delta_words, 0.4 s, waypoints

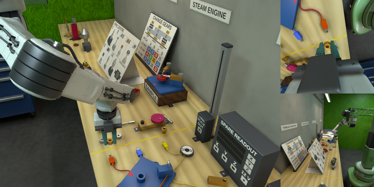R -119 622 645, 0 100 0, -98 0 -18, 23. Base. Camera 683, 0 54 84, 100 0 0

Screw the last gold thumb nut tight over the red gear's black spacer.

R left 30 up 40 away 80 ccw 16 close 11 B500500500
